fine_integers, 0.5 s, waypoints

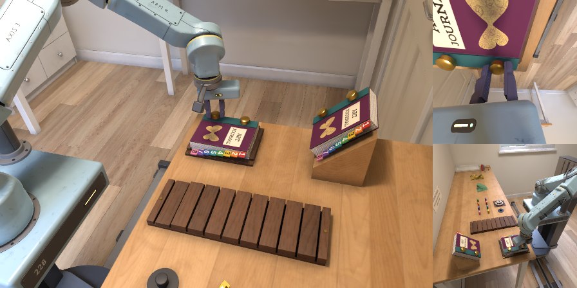R 390 423 59, 0 1 -100, -96 -28 0, 23. Base. Camera 653 -278 611, -26 70 -66, 95 29 -6
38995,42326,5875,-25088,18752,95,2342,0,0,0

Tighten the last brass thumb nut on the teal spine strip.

39199,43125,5668,-15661,27181,112,0,-1,-4,-1
